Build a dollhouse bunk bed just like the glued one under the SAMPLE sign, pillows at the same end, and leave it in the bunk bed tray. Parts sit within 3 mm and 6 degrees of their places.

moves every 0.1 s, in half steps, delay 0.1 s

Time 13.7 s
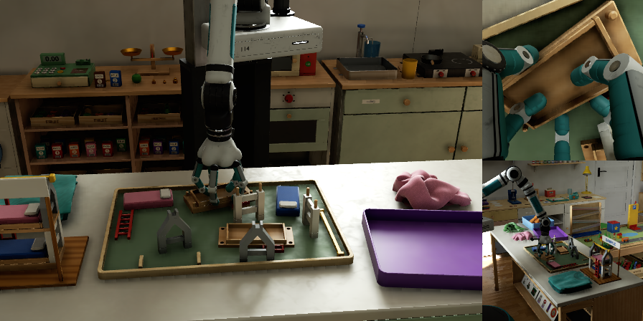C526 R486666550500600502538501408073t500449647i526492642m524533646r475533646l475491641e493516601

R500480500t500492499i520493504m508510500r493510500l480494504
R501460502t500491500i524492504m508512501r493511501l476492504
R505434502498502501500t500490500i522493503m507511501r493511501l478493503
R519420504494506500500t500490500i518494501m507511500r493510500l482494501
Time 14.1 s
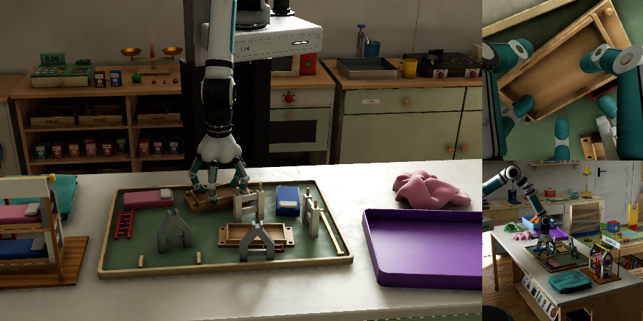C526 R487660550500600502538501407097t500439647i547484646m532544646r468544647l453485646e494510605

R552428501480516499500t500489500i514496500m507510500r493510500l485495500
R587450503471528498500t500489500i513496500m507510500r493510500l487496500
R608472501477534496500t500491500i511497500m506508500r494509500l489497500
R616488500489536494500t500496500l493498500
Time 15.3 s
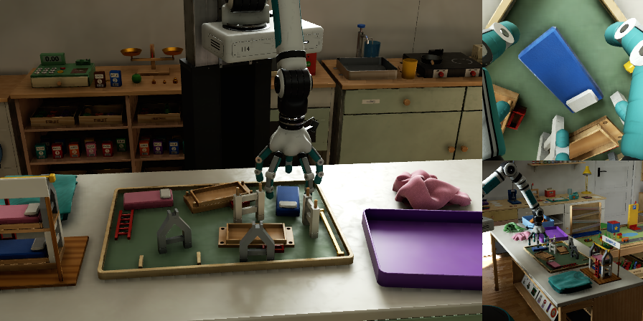C526 R528660549499600500492500400132t500425647i570477647m543559647r457560647l430477647e517512604

hold
R498498501
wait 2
R498498501
hold
R498498501
hold
R498498501
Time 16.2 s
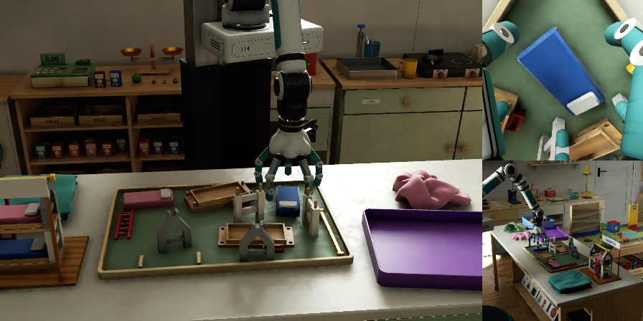C526 R528660549500600500493500400132t500425647i570477647m543559647r457560647l430477647e517512604

hold
R498508501t500504500i497501500m498497500r502498500l503501500
R499524503t500507500i494502500m496495500r504495500l506502500
R499532503t500510500i491503500m494492500r505493500l509503500
R498530501t500509500i490503500m494491500r506491500l510503500
R498522501t500507500i489503500m493491500r506491500l511503500
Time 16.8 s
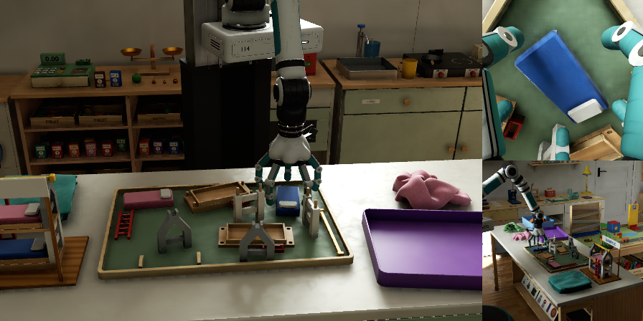C526 R528665549500600500493500400120t500432647i565479647m540555647r460556647l435479647e518515602

Rt500505500i489503500m493491500r507491500l511504500
Rt500505500i489503500m501501500r507491500l511504500
Rt500494500i489504500m502503500r500501500l511504500
Ri489504500l511503500
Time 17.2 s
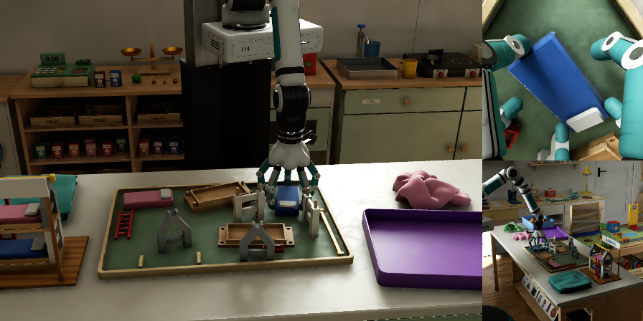C526 R528667549500600500493500400104t500438647i551483647m536548647r465547647l450484647e518517601

Ri489504500l511504500
Ri488504500l512504500
Rt500504500i498500500m499499500r501499500l501500500
Rt500509499i496501498m495494499r505493499l503501498
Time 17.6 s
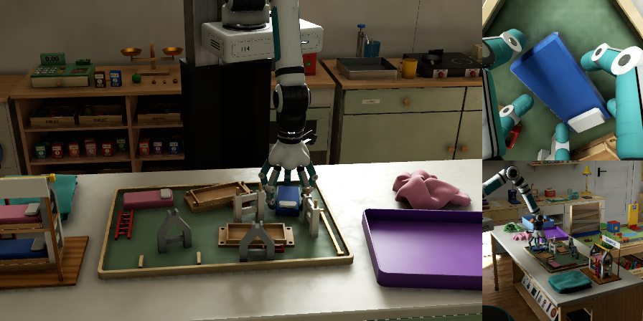C526 R528667549500600500493500400111t500433647i538488647m537550647r464549647l463488647e518517601

Rt500512500i493502497m492489499r508489499l506502497
Rt500510500i491503497m491488499r509488499l510503497
Rt500509500
R500488500m492492499l505501498
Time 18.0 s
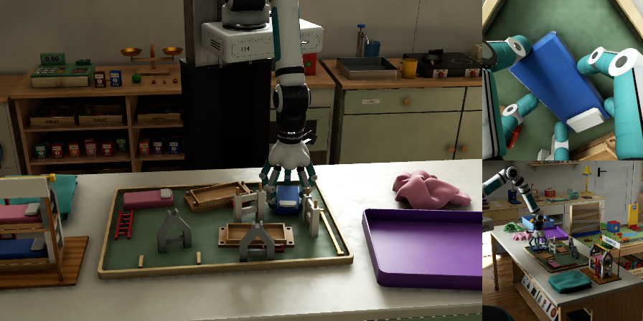C526 R528668549500600500493500400100t500439647i536488646m535545646r466545647l466489645e518517601

R500468500r509492498
R499448503
R499434503
R494428502500504500500
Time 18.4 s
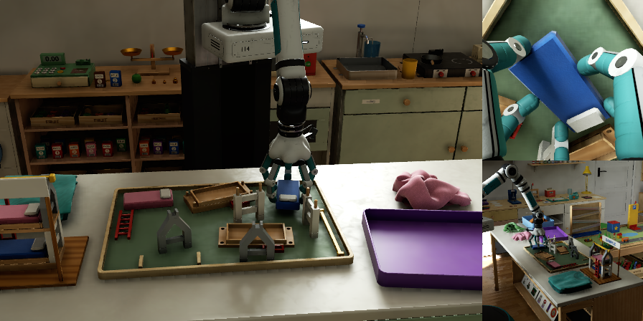C526 R528660549500600500493500400100t500439647i536488646m535545646r466544646l466489645e517510605

R487424501500510500500
R461432504502528499500
R426452507502556499500
R396474508500576500500
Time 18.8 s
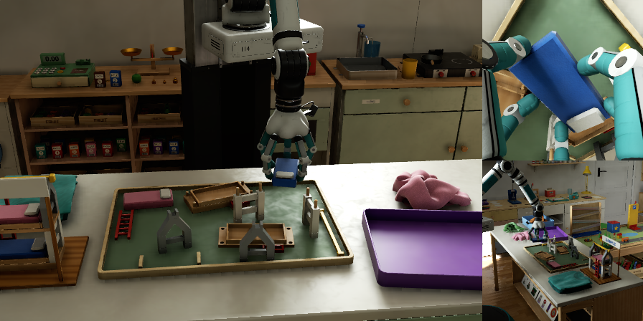C526 R522645550500600500477500403100t500439647i536488646m535545646r466544646l466489644e511501612

R384490511500586500500
R382500511500590500500i493501498m492493499r510493499l504500499
R382504511501590502500
R401526510501574502500
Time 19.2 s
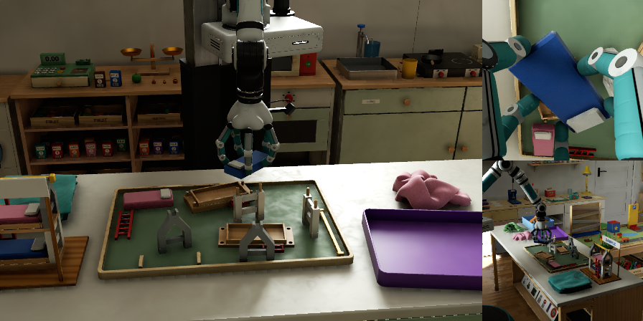C526 R498644552501600500423500436100t500439647i536488646m535545646r466545646l466489645e499500613

R438560507500546500500
R472572505500522500500
R491558504
R499532503499500503500
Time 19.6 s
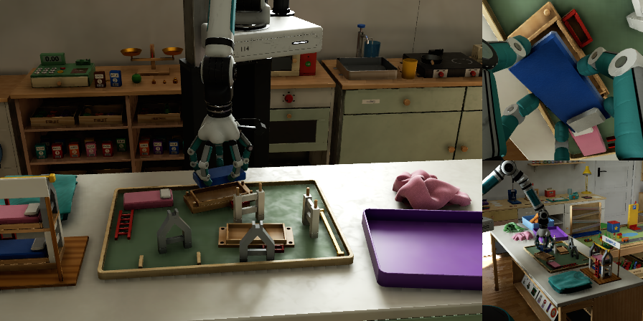C526 R486656552501600501407501462100t500439647i536488646m535545646r466545646l466489645e493508606

R501512502
hold
hold
hold
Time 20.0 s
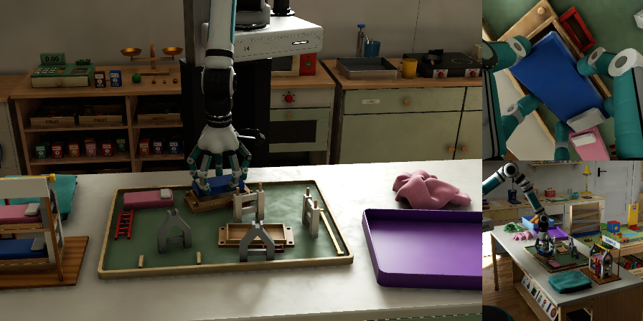C526 R486659552500600500408500462100t500439647i536488646m535545646r466545646l466489645e494509605

hold
R501498502
R501498504
hold
R501498502m491493499r511494499l505499499
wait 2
R499500503
R501504502500498500500
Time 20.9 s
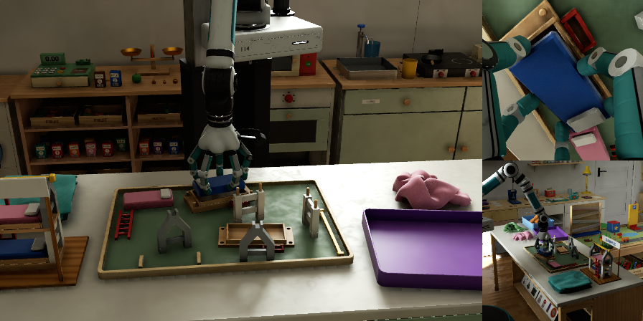C526 R487659553500600500408500462100t500439647i536488646m535545646r466545646l466489645e494509605

R501508504
R501510502499498498500
R499512503
R499510503500500500500
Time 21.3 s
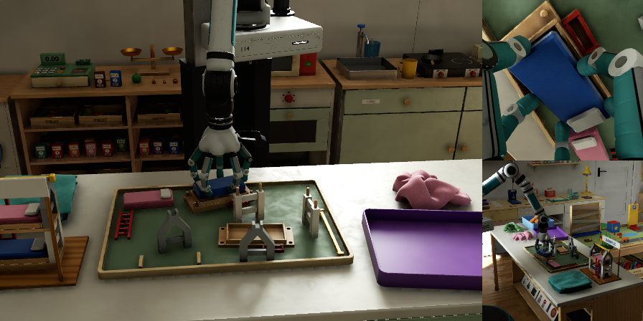C526 R487661553501600500408501460100t500439647i536488646m535545646r466545646l466489645e493511604

R501508502
R503508501
R501506502
hold
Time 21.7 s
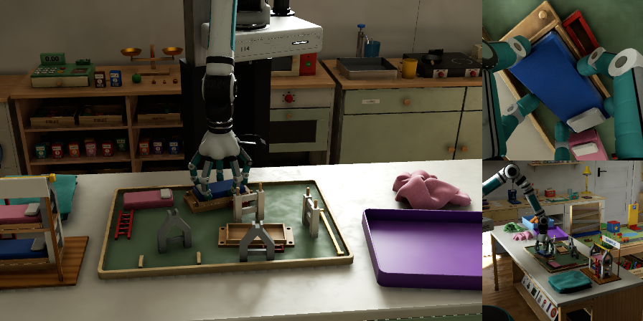C526 R487663553500600501408500460100t500439647i536488646m535545646r466545646l466489645e493512603

hold
Rt500507499i495500499m492495499r509494499l504500499
Rt500503500i498500500m497498500r504498500l502500500
Rt500499500i501500500m501500500r500501500l499500500
hold
Rt500499500m500501500r500501500l499499500
Rt500499500i501499500r500501500l499499500
Rt500498500i502499500m500502500r499502500l498499500
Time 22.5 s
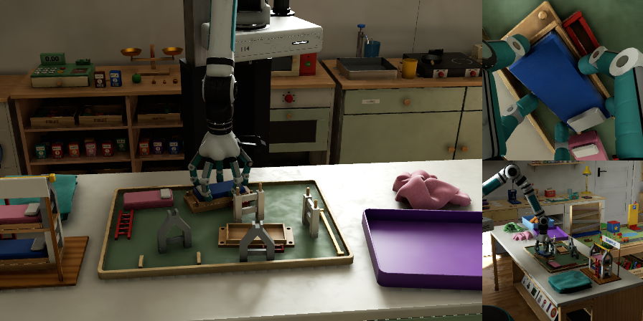C526 R487663553500600500408500460104t500437647i537488646m536546646r465546647l465489645e493512603

R501496502t500494500i507497500m502506500r496506500l492497500
R501482502t500492500i514496500m505510500r494509500l485495501
R500466500t500491500i519494501m505509500r495509500l480494502
R499462503t500495500i518495501m503505500r498505500l481494501
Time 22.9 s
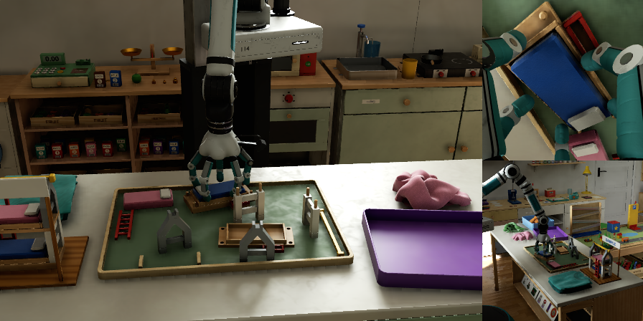C526 R487662553500600500408500460115t500432647i544485646m538552647r462551647l458486645e494511604

R499468503t500498500i515495500m500501500r500501500l484495500
R501482502t500501500m499499500
R500492500t500502500
Rt500503500
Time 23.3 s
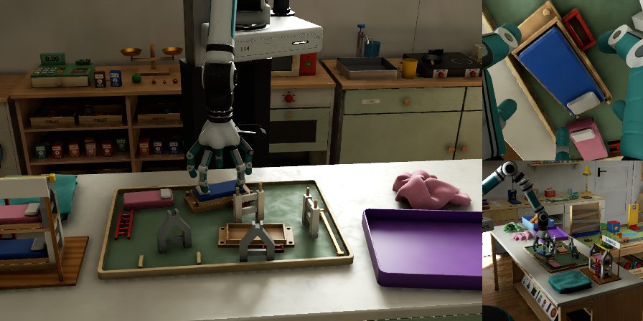C526 R487656553500600500408500460124t500428647i564479647m541556646r460556647l437479646e494507607

Rt500503500
R499496503t500505500i498501500m499498500r501499500l502501500
R501482502t500508500i495502500m497496500r503496500l506502500
R502462499498504501500t500510500i492503500m495493500r505493500l509503500
